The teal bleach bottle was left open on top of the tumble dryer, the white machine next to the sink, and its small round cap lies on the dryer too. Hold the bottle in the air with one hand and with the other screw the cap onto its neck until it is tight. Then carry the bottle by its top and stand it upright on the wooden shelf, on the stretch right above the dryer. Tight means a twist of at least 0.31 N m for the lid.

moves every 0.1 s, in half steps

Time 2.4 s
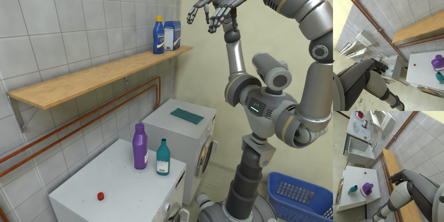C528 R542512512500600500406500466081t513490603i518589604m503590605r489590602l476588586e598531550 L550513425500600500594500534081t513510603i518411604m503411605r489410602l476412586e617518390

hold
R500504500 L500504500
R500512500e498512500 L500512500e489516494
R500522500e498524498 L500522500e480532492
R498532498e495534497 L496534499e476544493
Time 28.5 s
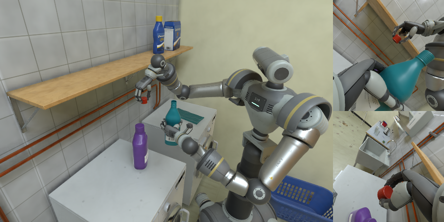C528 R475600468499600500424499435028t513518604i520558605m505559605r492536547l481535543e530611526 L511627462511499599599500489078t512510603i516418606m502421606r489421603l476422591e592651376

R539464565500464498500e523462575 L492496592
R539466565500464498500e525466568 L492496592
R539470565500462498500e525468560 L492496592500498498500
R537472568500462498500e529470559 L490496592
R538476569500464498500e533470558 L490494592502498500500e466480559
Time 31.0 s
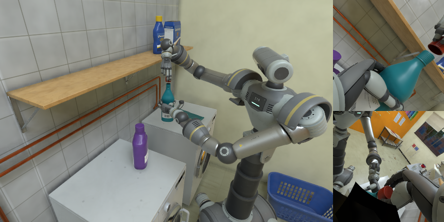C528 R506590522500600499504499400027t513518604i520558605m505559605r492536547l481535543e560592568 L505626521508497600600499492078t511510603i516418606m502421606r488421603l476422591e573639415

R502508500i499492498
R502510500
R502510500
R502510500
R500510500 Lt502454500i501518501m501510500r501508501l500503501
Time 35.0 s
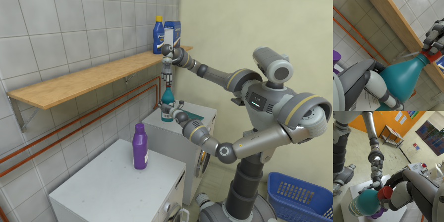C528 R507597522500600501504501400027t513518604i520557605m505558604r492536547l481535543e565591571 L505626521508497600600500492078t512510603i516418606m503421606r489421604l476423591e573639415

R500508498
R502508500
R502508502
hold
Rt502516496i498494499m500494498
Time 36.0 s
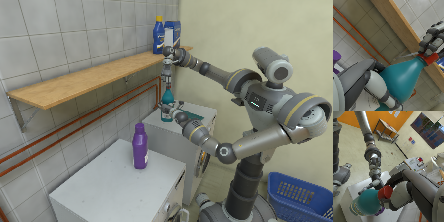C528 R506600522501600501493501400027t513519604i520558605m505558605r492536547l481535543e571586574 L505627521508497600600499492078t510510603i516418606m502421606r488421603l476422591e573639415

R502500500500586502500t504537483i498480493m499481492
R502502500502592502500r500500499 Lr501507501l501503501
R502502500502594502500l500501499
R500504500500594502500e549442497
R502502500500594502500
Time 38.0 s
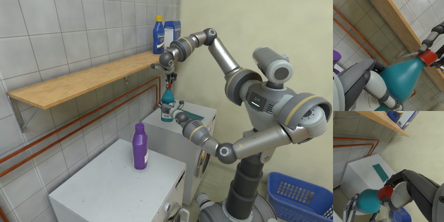C528 R506600522500600501539499592025t512520604i520557605m505558605r492536547l482536542e561532539 L505626521508497600600500492078t511510603i516418606m503421606r489421603l476422591e573639415

R502502500500578500500
R502500500500560500500
R502500500500544500500t504528489i497484495m500485494 Lt507454500r500506501
R502500500498524500500t501510498i499494499m500495499
Rt499500500i500501500m500501500
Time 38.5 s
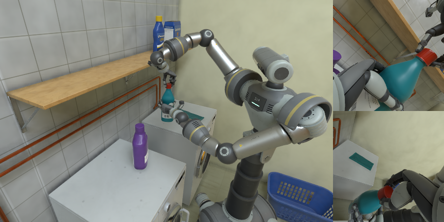C528 R507600522500600502578499562026t513519604i520558605m505558605r492536547l482536542e556533535 L505627521508497600600500492078t511510603i516418606m503421606r489421603l476422591e573639415

Rt499500500
R502500500500500498500t499500500i500501500m500501500
Ri500501500m500501500
Rt500498500i500503500m500503500
Rt500494499i500507500m500508500r500499502l500499502
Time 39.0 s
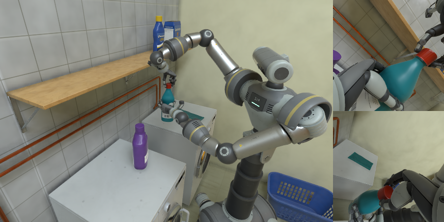C528 R507600522501600502579498562031t513517605i521560606m505561605r492536547l482536542e556533535 L505626521508497600600500492078t512510603i516418606m503421606r489421604l476422591e573639415

Rt500491499i499510499m500510500r500499503l500499503
Rt500493500i499506500m501506500r500498506l501498505
Rt500498500m501502500l500499502
Rr500500503l501498503
Rm500499500r500500502l500499502 Lt503454500r501505500
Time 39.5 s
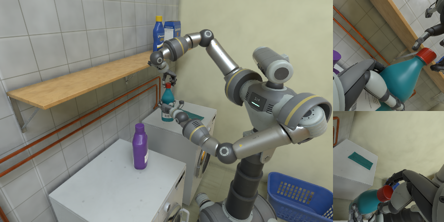C528 R507600522501600501578498562047t513510604i520568606m505569605r492534553l482533547e556533535 L505626521508497600600499492078t513510603i516418606m503421606r489421604l476423591e573639415

Rr500500502
Rl500500502
Rr500500502
Lt502454500
R500500500500496500500t500499501i500502500m500502500
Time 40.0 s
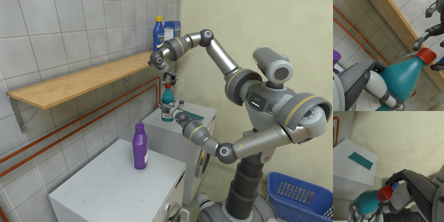C528 R507600522501600501578499562046t513510604i520568606m505568605r492534555l482532550e556533535 L505626521508497600600499492078t513510603i516418606m503421606r489421603l476423591e573639415

R502500500500478500500t500496501i500504500m500504500
R502500500500456500500m500504500
R502500500498434500500
R502500500498418498500
R502500500500412498500e531504540
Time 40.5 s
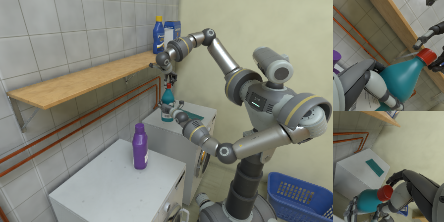C528 R507600522501600501543499590053t512506605i520572606m505572605r492534556l482533550e561532539 L505626521508497600600499492078t512510603i516418606m503421606r489421603l476423591e573639415

R500500500500412498500
R500500500500412498500
R502500500500410500500 Lt502454500i501518501
R502500502500410500500
R502500502500412498500
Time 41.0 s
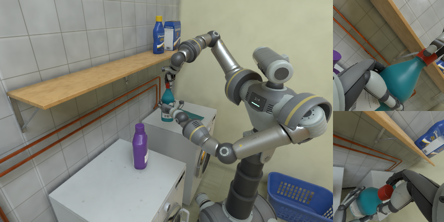C528 R507600522500600501470499595054t512506605i520572606m505572605r492534556l482533550e571538554 L505626521508497600600499492078t512510603i517418606m503421606r489421603l476423591e573639415

R500500500500412498500
R500502500500412498500
R502502500500418498500
R502500500500426498500
R500500498500442500500
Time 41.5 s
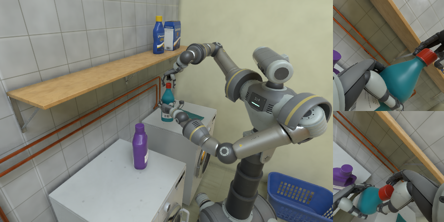C528 R507600522501600501408500540054t512506605i520572606m505572605r492534556l482533550e582557571 L505626521508497600600499492078t511510603i517418606m503421606r489421603l476422591e573639415

R500500500498460500500
R500500502489476498500
R501498504481488498500
R501500506473494498500
R501500506467494497500
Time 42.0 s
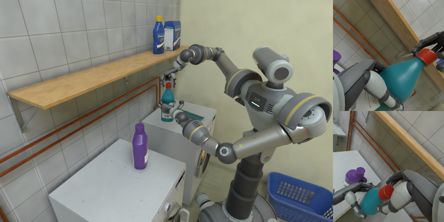C528 R507600522501600492402503519054t512506605i520572606m505572605r492534556l482533550e588564576 L505626521508497600600499492078t511510603i517418606m503421606r489421603l476422591e573639415

R499500506462492496500
R499500506462492496500
R499502504463492498500
R499502504463492498500
R499502506463492498500
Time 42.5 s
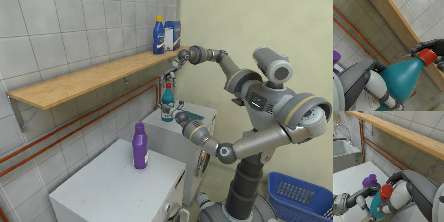C528 R506600522507590456401512508054t512506605i520572606m505572605r492534556l482533550e596568579 L505626521508497600600499492078t511510603i517418606m503421606r489421603l476422591e573639415

R499502506462492496500
R499502504462492496500
R498504502463490498500
R499504504463490498500
R499504504462492496500
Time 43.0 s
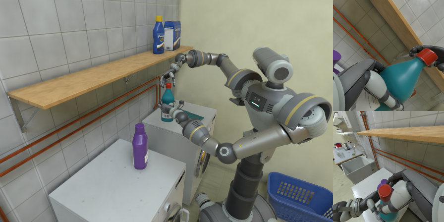C528 R506601523514569429401515494054t512506605i520572606m505572605r492534556l482533550e598575580 L505626521508497600600499492078t511510603i517418606m503421606r489421603l476422591e573639415

R498504502464492496500
R498504502465492498500
R498504502463492498500
R500504502462492496500
R500506502462490496500e486538503
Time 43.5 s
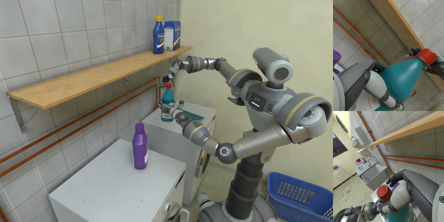C528 R506601523522541411403514482054t512506605i520572606m505572605r492534556l482533550e596582581 L505626521508497600600499492077t511510603i517418606m503421606r489421603l476422591e573639415

R498506500463490498500e486548501 Le500500500
R498504500467492497500
R500504500473494498500
R502504500475494497500
R500504498475494497500
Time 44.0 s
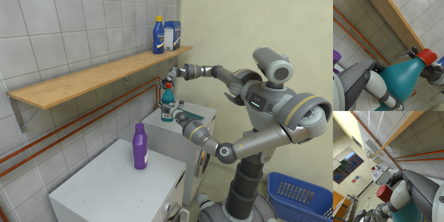C528 R506601523529516406404510472054t512506605i520572606m505572605r492534556l482533550e593596581 L505626521508497600600499492077t511510603i517418606m503421606r489421603l476422591e573639415

R498504498475494497500
R500504498475494497500
R500504498473494498500
R499504496471494498500i500499500m500498500
R499502496477494499500t500499500i500501500m500499500
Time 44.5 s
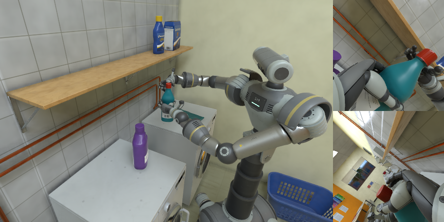C528 R506601523535489407407504464054t512506605i520572606m505572605r492534556l482533550e590614577 L505626521508497600600499492077t511510603i517419607m503421606r489421603l476422591e573639415

R499502496484494500500t501510500i500495500m500495500r500500499l500500499 Lt504454500i500518501l501503501
Rt500500499i500499500m500499500r500499500l501500500
Rt500499500i500501500
Rt500498500i500501500l500500501
hold
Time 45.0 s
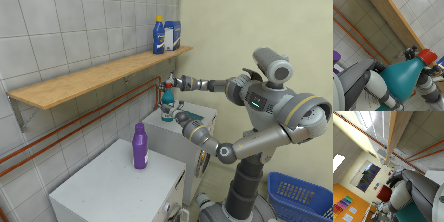C528 R506601523537482409408502462051t513507605i520571606m505570605r492533556l483532550e589619575 L505626521508497600600499492078t512510603i517418606m503421606r489421603l477422591e573639415

hold
R502498502m500498500r500501500
R504496501t500504500i500496500m500496500
R504498501m500495500
Ri500496500m500495500
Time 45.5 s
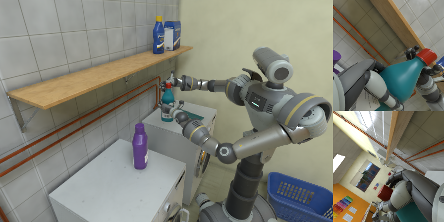C528 R506601523537483409408502462044t513511605i520568606m505567605r492534556l482533550e589619575 L505626521508497600600499492078t512510603i517418606m503421606r489421603l477422591e573639415

Rt500504500i500495500m500495500
Rt500504500i500495500m500495500
Rt500504500i500495500m500495500
Rt500505500i500494500m500495500
Rt500505500i500494500m500500501
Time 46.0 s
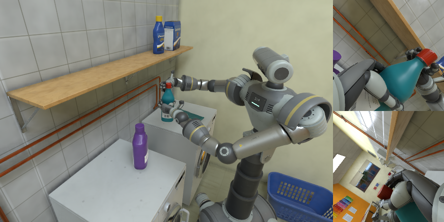C528 R506601523537483409408502462032t513516605i520561606m505560605r492534556l482533550e589619575 L505626521508497600600500492078t512510603i517418606m503421606r489421603l477422591e573639415

Rt500502500i500494500m500501500
Rt500510498i500495499m500495498r500500499l500500499
Rt502527491i499486496m499486495r500500497l501500498
Rt505541480i497479492m499479491 Li500518501l499503501
Rt505543477i497476490m499479490l501500498
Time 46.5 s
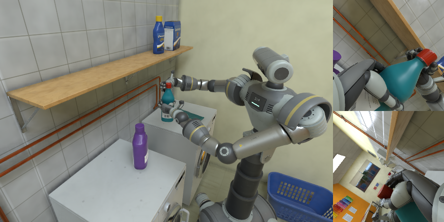C528 R506601523537483409408502462028t513519605i520559606m505559605r492534554l482533549e589619575 L505626521508497600600500492078t512510603i517418606m503421606r489421603l477422591e573639415

Rt506543477i497475490m499477490r500500498l501500498
Ri498474490r500500498
Rr500500498l500500498
Rr500500498l500500498
hold
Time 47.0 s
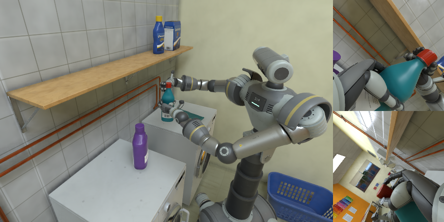C528 R506601523537483409408502462024t515518605i527556605m499554604r492534551l483533546e590619575 L505626522508497600600500492078t512510603i517418606m503421606r489421603l477423591e573639416

Rt503545476m505483491r500500498l500500498
hold
Ri490477490r499501498l500501499
Ri489476489m502484492l500501499
Rt502538483i490477490m501487494
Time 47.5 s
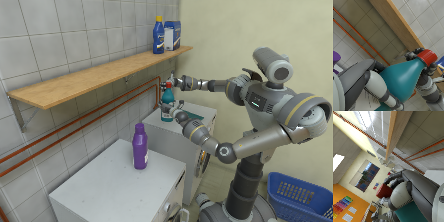C528 R506601523537483409408503462024t515518605i526556605m504554604r492535548l482533544e590619575 L505626521508497600600500492078t513510603i517418606m503421606r489421603l477422591e573639415

Rt500516496i496492498m500495498r501500500
Rt499499500i504499500m499499500r501499501l500499500
Ri508499500m500499500
Rt501499500i504499500m500498499l500499501 Lt501454500i499518501r500506501
Ri502500500m500499499
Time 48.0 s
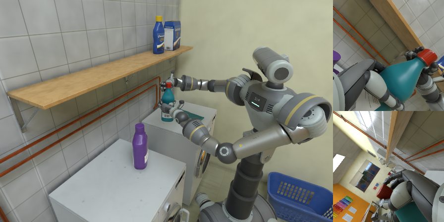C528 R506601523537483409408502462030t515515605i526558605m503557605r492534549l482533544e589619575 L505626521508497600600500492078t513510603i517418606m503421606r489421603l477423591e573639415

Rt500499499i501502499m501501499r500500501
Rt499497499i499506499m501506499r500500502l501500501
Rt498495500i496510500m501511500l500500502
Ri494511500m502513500r499500502l500500503
Rt499498500i495506500m502508500l500501504
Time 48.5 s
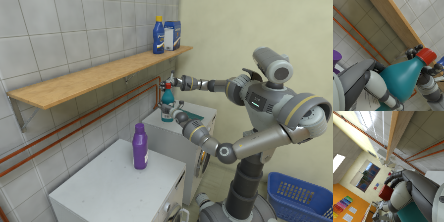C528 R506601523537483409408501462044t513511604i523567605m504567605r492534551l482532546e589619575 L505627521508497600600499492078t512510603i516418606m503421606r489421604l476423591e573639415

Ri497501500m502501500r500500502
Rt500501500i499498501m501497501r500500502
R500500500l500500501
R500498500r500500502
Rm500499500
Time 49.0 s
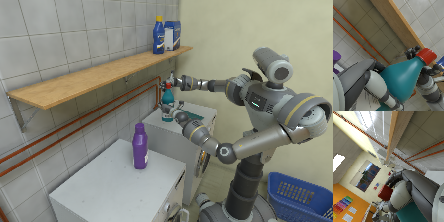C528 R506601523537483409408501462044t513511604i520568606m506568606r492534554l482533549e589619575 L505626521508497600600499492078t512510603i516418606m503421606r489421604l476423591e573639415

Rl500500501 Lt501454500r501505500
Rr500500501
hold
hold
R500500498
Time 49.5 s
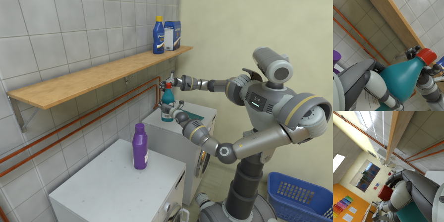C528 R506601523537483409408502462044t513511604i520567606m505567605r492534555l482533550e589619575 L505626521508497600600499492078t511510603i516418606m503421606r489421603l476423591e573639415

R497502497t500501500i500498500m500498500
Rt500505500i500494500m500495500
Rm500495500
Rt499505500i500494500m500495500
Rt499504500i500493500m500495500
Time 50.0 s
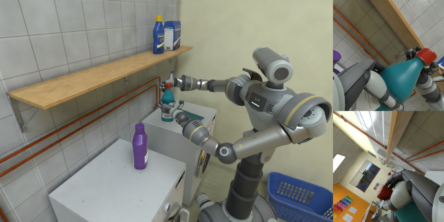C528 R506601523537483409408501462034t513515605i520561606m505562605r492534555l482533550e589619575 L505626521508497600600499492078t511510603i516418606m503421606r489421603l476423591e573639415

Rt500499500i500493500m500495500
Ri499498500m500494500
Rt500505499i499495499m500498499
Rt501519496i499491497m500495497r500500498l500500498
Rt502530492i498486496m499490496l501500498
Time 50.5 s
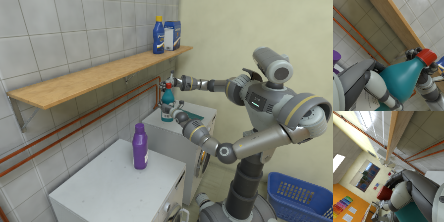C528 R505601523537483409408502462031t512514604i520557606m506558605r492534555l482533550e589619575 L505626521508497600600500492077t511510603i516418606m503421606r489421603l476423591e573639415

Rt503532490i498484495m499487495r500500497 Li501518501
Rl501500498
Ri498483495r500500498
Ri498483494r500500498l500500498
Rr500500498l500500498
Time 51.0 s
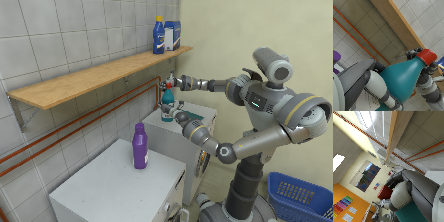C528 R506601523537483409408502462028t512517604i520557606m505557605r492533552l483533547e589619575 L505626521508497600600499492078t511510603i516418606m503421606r489421603l476423591e573639415

hold
Rt503531489r500500498l500500498
R502500500500502500500
R502500500500512500500e520520496
R504500501500526500500r499501499l500501499
R507498503500534500500e552536493
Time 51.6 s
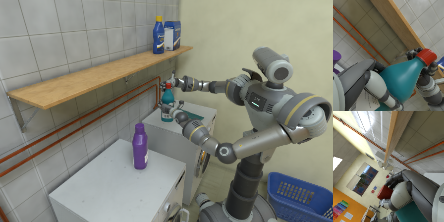C528 R505601523529483406404502471028t512517604i521557606m505557605r492534549l482533544e593622575 L505626521508497600600499492078t511510603i516418606m503421606r489421603l476423591e573639415

R507498503500534500500e551540489
R504500501500534500500
R504500499500534500500r500501499l500501499e546528488
R506500499500534500500e546528486
R506500501500534500500
